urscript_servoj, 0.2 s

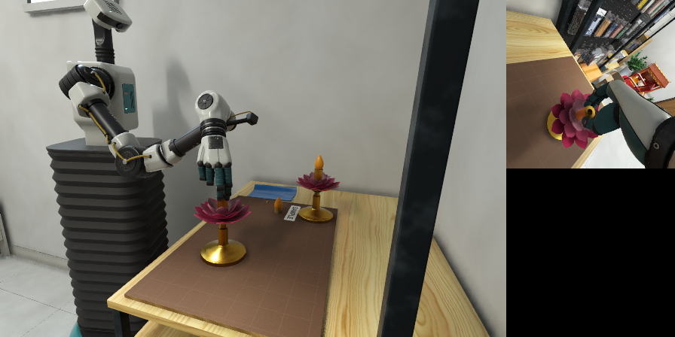R joints 40 19 83 -19 -106 57, 525 -456 175, 0 1 -100, 25 -97 -1, 19, tips 15 29 124, 24 62 125, 7 63 126, -10 43 56, -22 41 51. Torso joints 387. Base. Camera 645 -1087 407, -7 96 -26, 100 8 1
servoj([0.6910, 0.3290, 1.4563, -0.3309, -1.8536, 1.0028])
rq_move(205)
set_thumb([0.015, 0.029, 0.124])
set_index([0.024, 0.062, 0.125])
set_middle([0.007, 0.063, 0.126])
set_ring([-0.010, 0.043, 0.056])
set_little([-0.022, 0.041, 0.051])
set_torso([0.387])
set_base([0.000, 0.000, 0.0000])

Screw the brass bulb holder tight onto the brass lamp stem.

servoj([0.7507, 0.2875, 1.3443, -0.4458, -1.9135, 1.1641])
rq_move(245)
set_thumb([0.015, 0.041, 0.121])
set_index([0.023, 0.056, 0.124])
set_middle([0.006, 0.056, 0.123])
set_little([-0.021, 0.041, 0.052])
set_base([0.000, 0.000, 0.0004])
